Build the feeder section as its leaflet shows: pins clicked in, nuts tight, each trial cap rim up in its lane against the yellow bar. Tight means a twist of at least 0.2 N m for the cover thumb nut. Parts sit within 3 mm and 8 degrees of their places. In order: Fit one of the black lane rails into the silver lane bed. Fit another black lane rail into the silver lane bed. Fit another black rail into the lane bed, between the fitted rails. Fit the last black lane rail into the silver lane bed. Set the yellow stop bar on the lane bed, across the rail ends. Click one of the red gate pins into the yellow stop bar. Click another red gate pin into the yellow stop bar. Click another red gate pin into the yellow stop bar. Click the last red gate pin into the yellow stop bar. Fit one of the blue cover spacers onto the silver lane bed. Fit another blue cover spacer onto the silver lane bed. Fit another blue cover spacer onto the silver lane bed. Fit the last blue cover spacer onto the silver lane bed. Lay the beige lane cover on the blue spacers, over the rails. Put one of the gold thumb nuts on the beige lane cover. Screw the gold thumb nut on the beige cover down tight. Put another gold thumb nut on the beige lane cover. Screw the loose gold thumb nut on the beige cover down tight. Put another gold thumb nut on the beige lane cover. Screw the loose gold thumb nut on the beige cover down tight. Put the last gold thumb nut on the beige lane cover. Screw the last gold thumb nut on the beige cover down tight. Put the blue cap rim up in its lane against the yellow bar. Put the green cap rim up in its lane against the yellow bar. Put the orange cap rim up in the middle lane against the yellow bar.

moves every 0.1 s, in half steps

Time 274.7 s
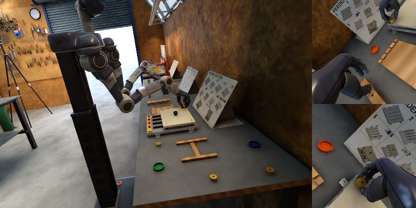C519 R534614541500600500593500538012t508534623i525563625m505558624r490543556l478541551e442580494 L495596611500600500404500529027t515474624i524432626m506432625r490459566l479461559e422588582

Rt500498500i500502500m500502500
Rt501497500i500503500m500503500
Rt502497500i500504500m500504500
Rt504490500i499509500m500511500r500498502l500499502
Rt507488501i499507500m501514501r500499504l501498505
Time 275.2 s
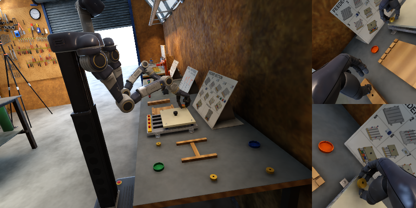C519 R533614542500600500593500538029t510525623i525571625m505568624r490541557l478541552e443580494 L495596611500600500404500529027t515474624i524432626m506432625r490459566l479461559e422588582

Rt506491501m501509501r500499503l500499504
Rt504497501i499501500m501503501r500499506
R498498496500502500500l500500502
Rt501501500r500500504
Rr500500502
Rt500501500r500500502l500500502
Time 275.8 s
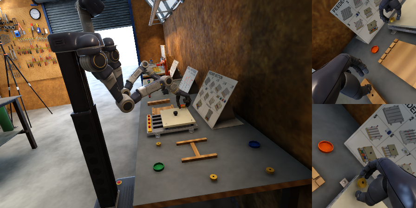C519 R533614541500600500593500537038t515520624i524573625m506574625r490540565l478540557e442580494 L495596611500600500404500529027t515474624i524432626m506432625r490459566l479461559e422588582

hold
Rm500499500l501499502
R498498499t500503500i500499500
R498494499t500500501i500500501
R498478492t500499500
R500460481t500499500
R501464452500504500500i500500499
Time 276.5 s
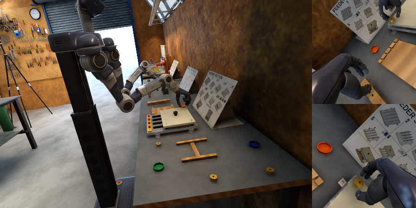C519 R533610540500600500593500537037t515521624i524573626m506573625r490540566l479539559e443580494 L495597611500600500404500529027t515474624i524432626m506432625r490459566l479461559e422588582

R502478418500510500500t500501500i500499499
R503492397500512500500e485512475
R503496393500510500500
R503498393499510502500
R503498393499512502500
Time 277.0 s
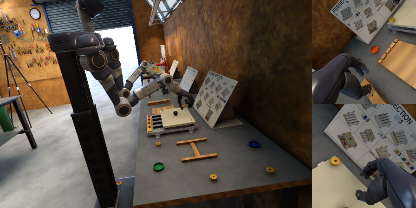C519 R534607514500600500596500528036t515521624i524572625m506573625r490540566l479539559e439583487 L495596611500600500404500529027t515474624i524432626m506432625r490459566l479461559e422587582

R503500393500512500500
R503502393498510499500
R503500393498510499500
R502502394500512500500
R502504394500512500500
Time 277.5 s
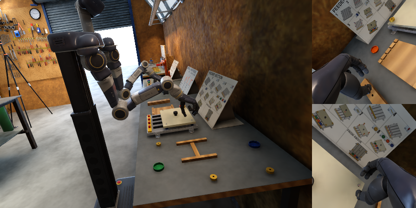C519 R535607485500600500598500517036t515521624i524572625m506573625r490540566l479539559e438585481 L495596611500600500404500529027t515474624i524432626m506432625r490459566l479461559e422587582

R503504393500512500500
R503504393500512500500
R502504394500510500500e524496498
R502504394500510500500
R502504394500512500500
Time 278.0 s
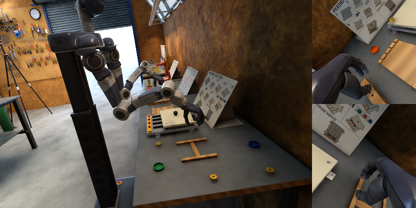C519 R535609456500600500600500507036t515521624i524572625m506573625r490540566l479539559e443585478 L495596611500600500404500529027t515474624i524432626m506432625r490459566l479461559e422588582

R503506393498512499500
R503506393498510499500
R502506394500510500500
R504508395500512500500
R504508395498512499500
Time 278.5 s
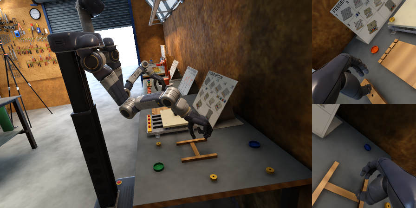C519 R536611427500600501600500496036t515521624i524572625m506573625r490540566l479539559e454581472 L495596610500600500404500529027t515474624i524432626m506432625r490459566l479461559e422588582

R502508394498512499500e549476468
R502510394498512499500
R503512397500512500500
R501512403498510499500
R501512412498510499500
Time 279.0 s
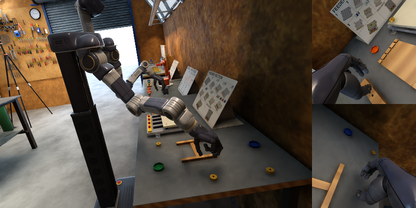C519 R537614399500600500599500486036t515521624i524572625m506573625r490540566l479539559e466574460 L495596610500600500404500529027t515474624i524432626m506432625r490459566l479461559e422588582

R500512426498508499500
R501514440498506499500
R499514458498506499500
R499514474
R499508486
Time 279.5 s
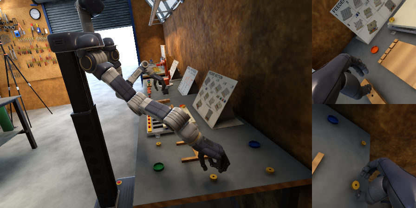C519 R537618384500600500598500480036t515521624i524572625m506573625r490540566l479539559e470569450 L495596610500600500404500529027t515474624i524432626m506432625r490459566l479461559e422588582

R498502496
hold
hold
hold
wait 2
R498498503
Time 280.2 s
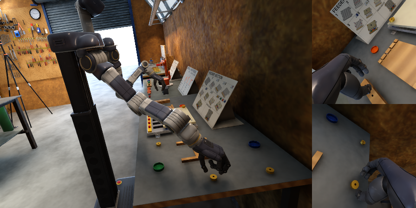C519 R537619383500600500598499480036t515521624i524572625m506573625r490540566l479539559e470569450 L495596610500600500404500529027t515474624i524432626m506432625r490459566l479461559e422588582

hold
hold
hold
R501512503502502501500
R501526505
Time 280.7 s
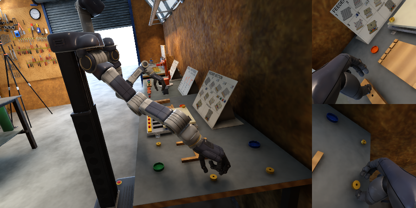C519 R538621384500600500598500480036t515521624i524572625m506573625r490540566l479539559e469569450 L495596610500600500404500529027t515474624i524432626m506432625r490459566l479461559e422588582

R500532504
R499532502
R497524501
R497516501
hold
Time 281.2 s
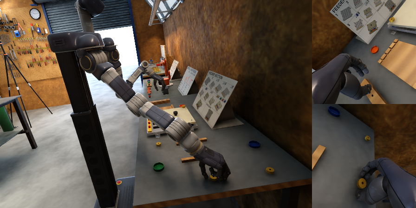C519 R538628384500600500598500480036t515521624i524572625m506573625r490540566l479539559e468570449 L495596610500600500404500529027t515474624i524432626m506432625r490459566l479461559e422588582

hold
hold
Rt500505500i500496500m500496500
hold
Rt500505500i500496500m500496500
Rt500504500i500496500m500496500
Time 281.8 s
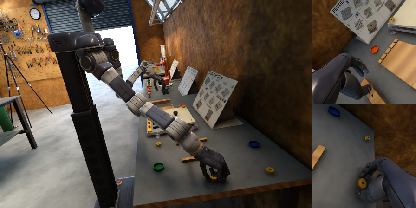C519 R538628384500600500598500479027t515526624i524568625m506569625r490540566l479539559e468570449 L495596610500600500404500529027t515474624i524432626m506432625r490459566l479461559e422588582

Rt500504500i500496500m500496500
Rt500504500i500496500m500496500
Rt500504500i500496500m501496500
Rt500499500i500496500m501500500
Rt500503499i500499500m500499500
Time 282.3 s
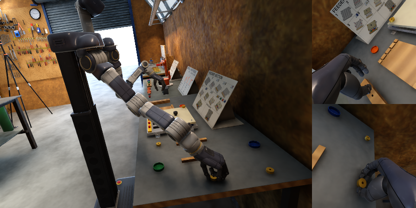C519 R538628384500600500598500479020t515529625i524563626m507565626r490540566l479539559e468570449 L495596610500600500404500529027t515474624i524432626m506432625r490459566l479461559e422588582

R497500501t501509497i499498499m499497498r500500498l500501499
Rt501511497m499496498r500500497l501500497
Rt501507498m500497499r500500497l501500497
Rt500506499r500500497l501500497
Rr500500497
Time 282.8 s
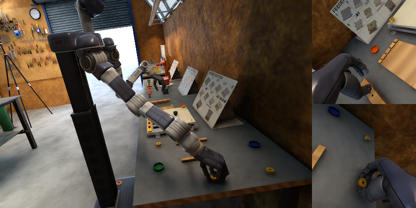C519 R537628384500600500598500479019t515531624i524564625m506565625r490540563l479539556e468570449 L495596610500600500404500529027t515474624i524432626m506432625r490459566l479461559e422588582

Rm500496499r500500497l500500498
Rt500507498i500497499r500500497l500500498
Rl500501498
R498488503500498500500t500508498r500501498
R495470509500494500500i499497499r500501498l500501499
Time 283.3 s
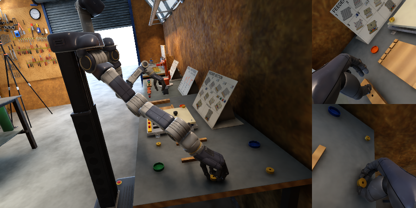C519 R537627384500600500598500480019t515531624i524564625m506565625r490540559l479540553e468570450 L495596610500600500404500529027t515474624i524432626m506432625r490459566l479461559e422588582

R488458528500486500500m500496498l500501499e501504522
R476456556500478500500r500501498l500501499
R466460577500470500500t501508498i500496499m500495498l500501499
R462466589500466500500t501509497r499501499
R461472593502464501500r499501499
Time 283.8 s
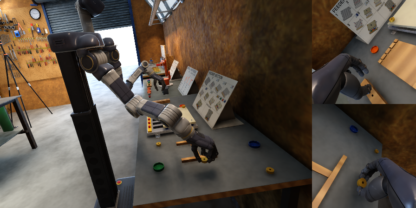C519 R531617400500600499600500502018t515531624i524564625m506565625r490542557l478542551e463576459 L495596610500600500404500529027t515474624i524432626m506432625r490459566l479461559e422588582

R460476595502464501500i499496499r500502499
R460478595502464501500
R459482597502462501500
R459484597502462501500
R459484597502464501500e457516526
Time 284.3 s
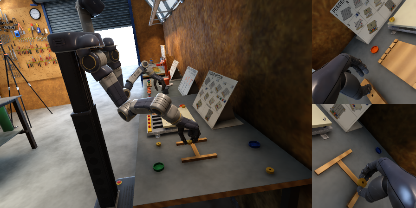C519 R522611426500600499594500535018t515531624i524564625m506565625r490543556l478542551e450583468 L495596610500600500404500529027t515474624i524432626m506432625r490459566l479461559e422588582

R459484597502464501500
R459488597502464501500
R458490596502464501500
R459490597502464501500
R459490597502464501500
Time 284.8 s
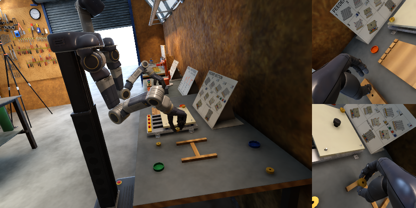C519 R511608452500600499577501564018t515531624i524564625m506565625r490543556l478542551e436587472 L495596610500600500404500529027t515474624i524432626m506432625r490459566l479461559e422587582

R459492597502464501500
R461494591502466501500
R464496581502468501500
R470498571503472499500
R475500557503478499500
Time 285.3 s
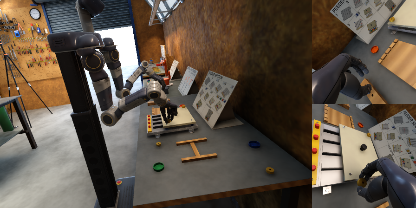C519 R502606476500600500553500585018t515531624i524564625m506565625r490543556l478542551e426588471 L495596611500600500404500529027t515474624i524432626m506432625r490459566l479461559e422587582

R480504542502484501500
R485506529502488501500
R492506518
R496504507500498500500
hold
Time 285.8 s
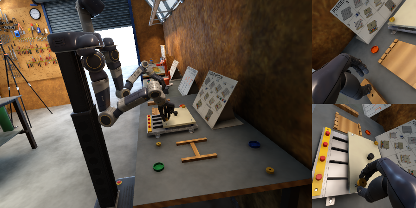C519 R499608484499600500545500589018t515531624i524564625m506565625r490543556l478542551e423588470 L495596611500600500404500529027t515474624i524432626m506432625r490459566l479461559e422587582

hold
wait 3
R498498496
hold
hold
hold
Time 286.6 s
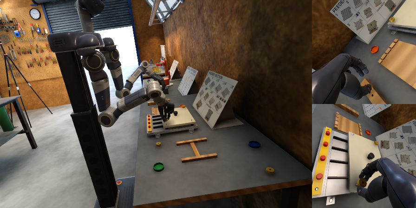C519 R499608483499600500545500589018t515531624i524564625m506565625r490543556l478542551e423588470 L495596611500600500404500529027t515474624i524432626m506432625r490459566l479461559e422587582

R498510499504500498500
R498518496505500496500t500508498
R498518496
R497514498
R498510499
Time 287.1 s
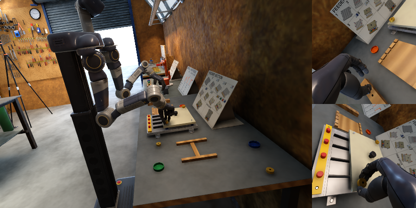C519 R499612483501600502545498589018t515531624i524563625m506565625r490543556l478542551e420588469 L495596611500600500404500529027t515474624i524432626m506432625r490459566l479461559e422587582

R498510499
hold
R498504499500502500500
R498502499500516500500
R498502499500530500500
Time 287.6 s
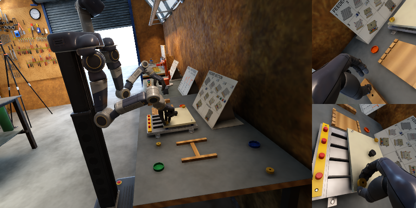C519 R499613483501600502552498585018t515531624i524563625m506565625r490543556l478542551e418588468 L495596611500600500404500529027t515474624i524432626m506432625r490459566l479461559e422587582

R498502499501536498500
R497500501501536498500
R497500501500536500500
R498502499500538500500
R498502499500538500500t502508498m499494498
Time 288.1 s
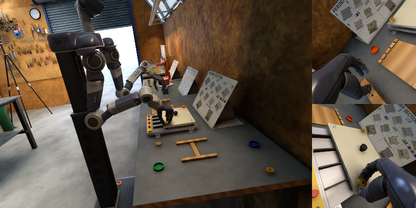C519 R499613483502600502578497563018t514531624i524563625m506565625r490543556l478542551e408587463 L495596611500600500404500529027t515474624i524432626m506432625r490459566l479461559e422587582

R498502499500536500500
R497502501500536500500
R497500501500538500500
R498500499502538501500
R497502501500536500500
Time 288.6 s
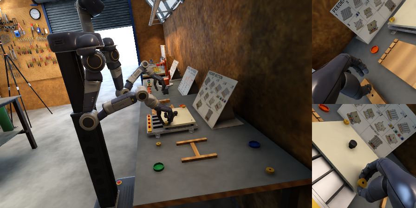C519 R499613483502600501595498532018t515530624i524563625m505564625r490543556l478542551e402585459 L495596611500600500404500529027t515474624i524432626m506432625r490459566l479461559e422587582

R497502501500536500500
R497500501500536500500
R497500501500536500500
R497500501500536500500
R497500501500538500500
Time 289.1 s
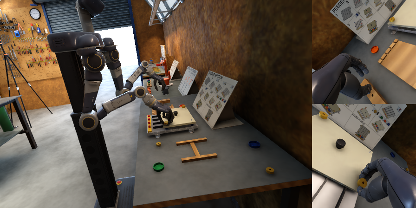C519 R499613483502600500600498498018t515531624i524563625m505564625r490543556l478542551e401585458 L495596611500600500404500529027t515474624i524432626m506432625r490459566l479461559e422587582

R497502501500538500500
R497500501500536500500
R497500501502534501500
R497500501502522501500
hold
